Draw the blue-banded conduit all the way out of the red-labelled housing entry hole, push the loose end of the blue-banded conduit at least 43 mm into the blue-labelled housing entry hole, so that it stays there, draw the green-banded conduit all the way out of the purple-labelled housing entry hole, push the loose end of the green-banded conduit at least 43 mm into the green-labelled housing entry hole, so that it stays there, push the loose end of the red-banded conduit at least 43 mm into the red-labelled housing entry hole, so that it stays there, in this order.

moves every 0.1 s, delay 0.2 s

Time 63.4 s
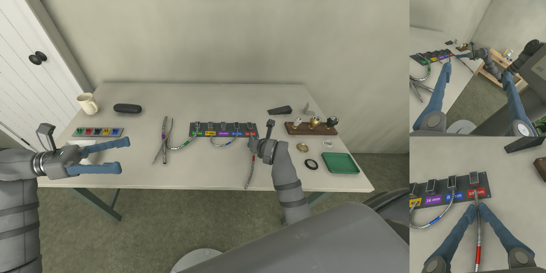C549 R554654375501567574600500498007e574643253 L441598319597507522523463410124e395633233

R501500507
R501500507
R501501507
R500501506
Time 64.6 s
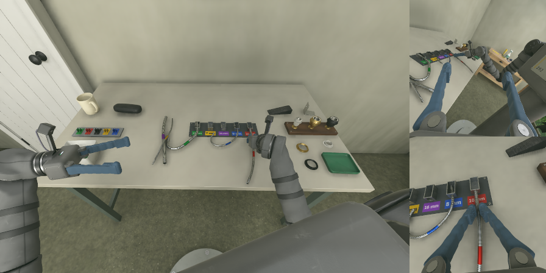C549 R554654381501567574600500498007e574643258 L441598319597507522523463410124e395633233

hold
hold
hold
hold
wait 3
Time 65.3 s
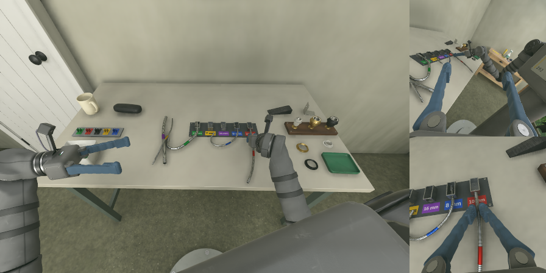C549 R554655382501567574600500498007e574643259 L441598319597507522523463410124e395633233

hold
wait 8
R500499506
R500498511
R500498517
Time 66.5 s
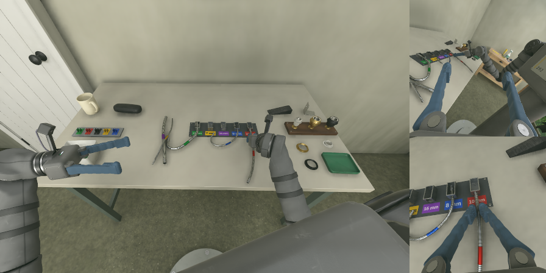C549 R554655382501567574600500498007e574643259 L441598319597507522523463410124e395633233

R500498519
R501498518
R501497516
R500498512
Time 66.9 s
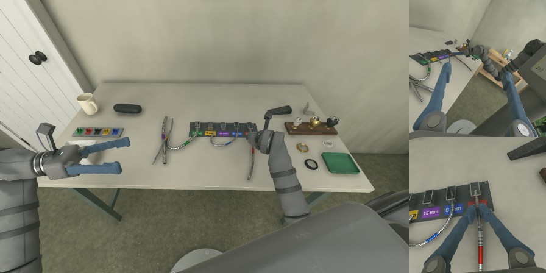C549 R554654386501567574600500498007e573643263 L441598319597507522523463410124e395633233

R500499509
R500500506
R500500503
hold
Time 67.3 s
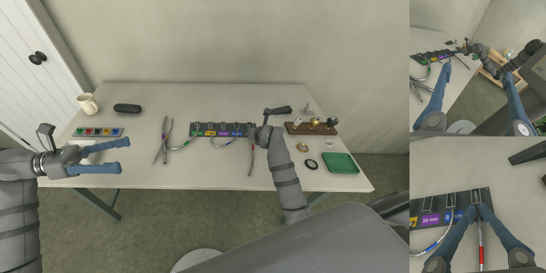C549 R555653390501567574600500498007e573642268 L441598319597507522523463410124e395633233

hold
hold
R500500500501500500515
hold
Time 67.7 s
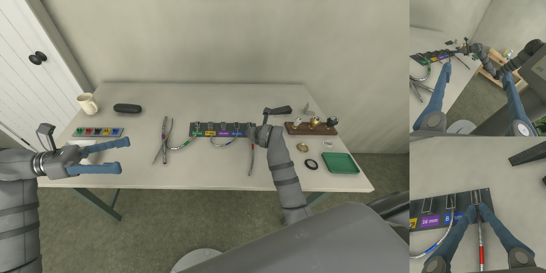C549 R555653391501567574600500498007e573642268 L441598319597507522523463410124e395633233

hold
hold
hold
hold
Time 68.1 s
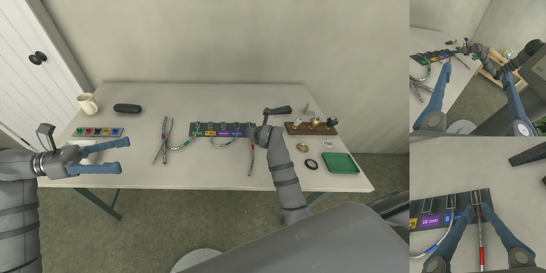C549 R555653391501566575600500498022e573642268 L441598319597507522523463410124e395633233

R500499499
R500493498
R500485496500500500504
R499473493
R499463491499500500540
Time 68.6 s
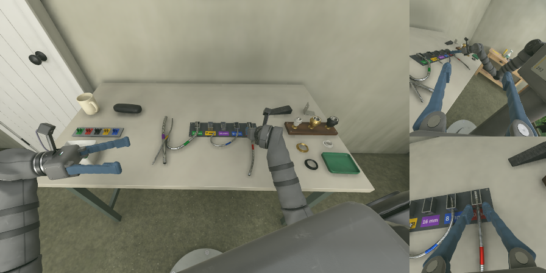C549 R555653391501566575600500498023e573642268 L441598319597507522523463410124e395633233

R500454487500500500540
R500449485500500500540
R500451484500500500533
R500455485499500500528
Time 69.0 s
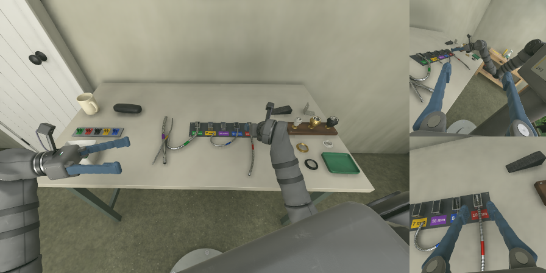C549 R555643388501566575600500498057e576641271 L441598319597507522523463410124e395633233

R500465488
R500475491
R499486495
hold
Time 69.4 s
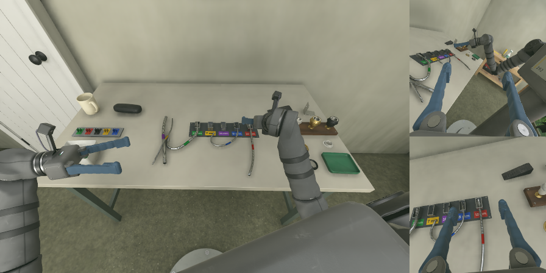C549 R555628384501566575600500498100e583637277 L441598319597507522523463410124e395633233

hold
hold
hold
R501508502501500500460
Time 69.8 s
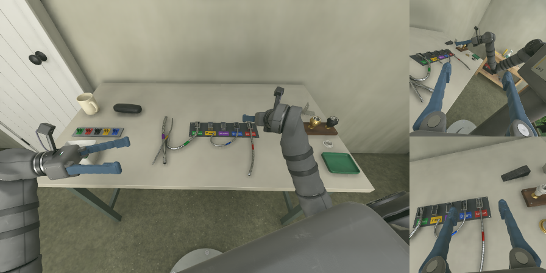C549 R554625382501567574600500498100e585636279 L441598319597507522523463410124e395633233

R501517505502500500460
R501530508503500500460
R500538510504500500500e477515469
R500543511505501500500e476514466
R501545512505501500460e476513467
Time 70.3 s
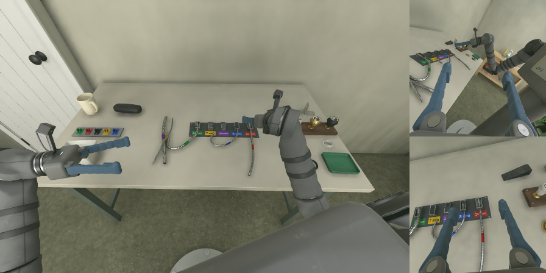C549 R555629384501566575600500498099e582638276 L441598319597507522523463410124e395633233

R501542511505501500463
R500537510505500500500
R500530507
R500524505
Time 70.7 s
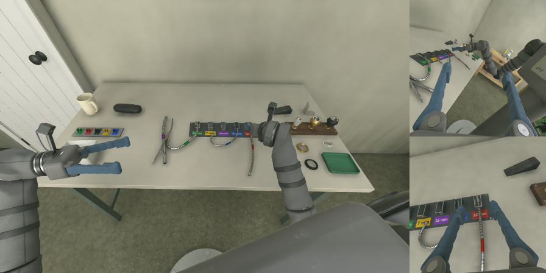C549 R555642387502562578600500498060e575642266 L441598319597507522523463410124e395633233

R501519504
R500515503
R500510502
hold
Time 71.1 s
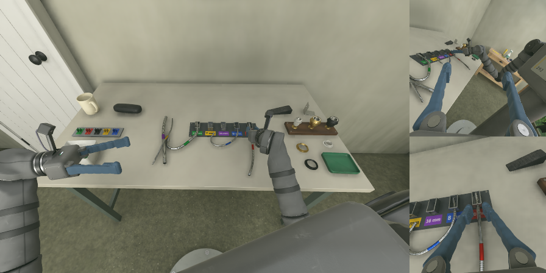C549 R555651389501560580600500498023e571643262 L441598319597507522523463410124e395633233

hold
R500501500500500500477
hold
hold
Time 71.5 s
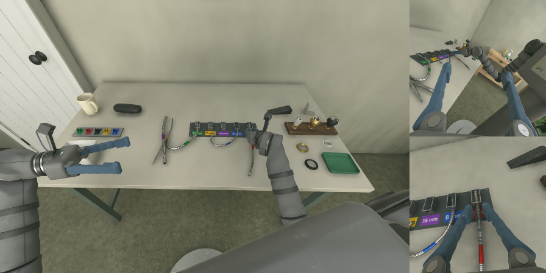C549 R555654390501560580600500498023e570644261 L441598319597507522523463410124e395633233

hold
hold
hold
hold
R500500501
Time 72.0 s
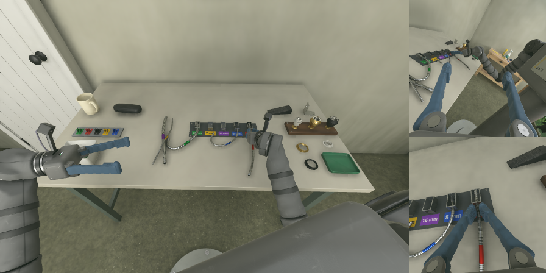C549 R555654390501560580600500498008e570644261 L441598319597507522523463410124e395633233

R500500502
R500500503
hold
hold
hold
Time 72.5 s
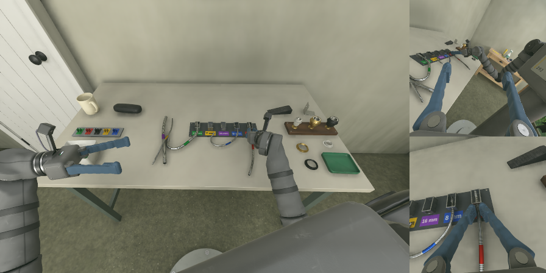C549 R555654390501560580600500498007e570644261 L441598319597507522523463410124e395633233

hold
R500500501500500500515
hold
hold
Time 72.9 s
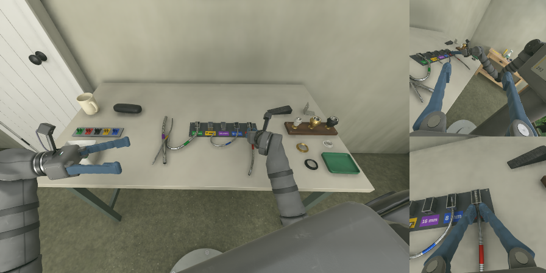C549 R555654390501560580600500498007e570644262 L441598319597507522523463410124e395633233

R500500500
hold
hold
R500499499
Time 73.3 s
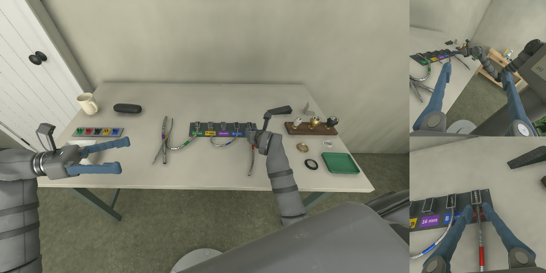C549 R555654391501560580600500498023e570643262 L441598319597507522523463410124e395633233

R500493498
R500485497500500500504
R500473494
R500463492500500500540
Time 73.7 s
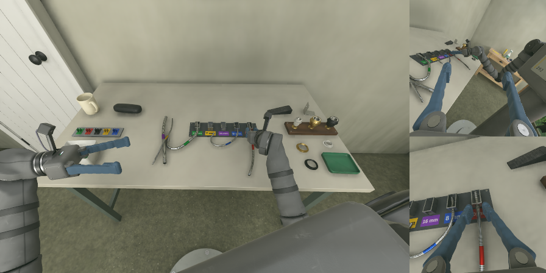C549 R555653390501560580600501498023e570643262 L441598319597507522523463410124e395633233

R499454488500500500540
R499449485500500500540
R499450484500500500527
R499455485500500500521
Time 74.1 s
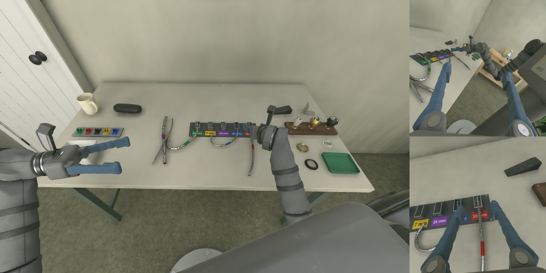C549 R555643388501560580600500498063e573643264 L441598319597507522523463410124e395633233

R499465488
R500475491
R500486495
hold
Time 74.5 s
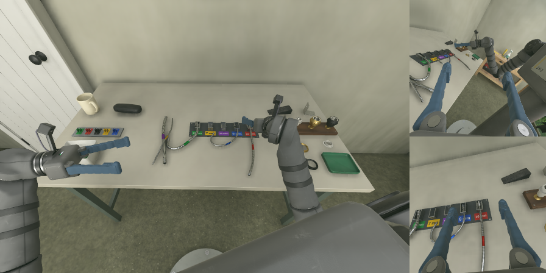C549 R555628383502560580600500498100e579640270 L441598319597507522523463410124e395633233

R500498499
hold
hold
hold
R500508503499500500460
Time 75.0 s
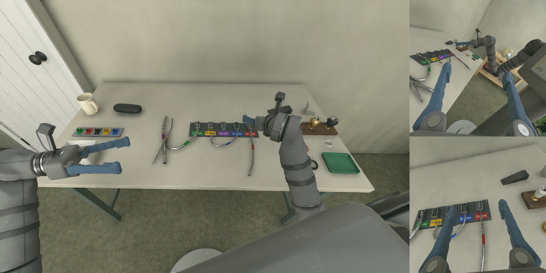C549 R554625382502560580600500498100e580639272 L441598319597507522523463410124e395633233

R500517505499500500460
R500530509499500500460
R500538510
R500544512500500500460
R500545512501500499460
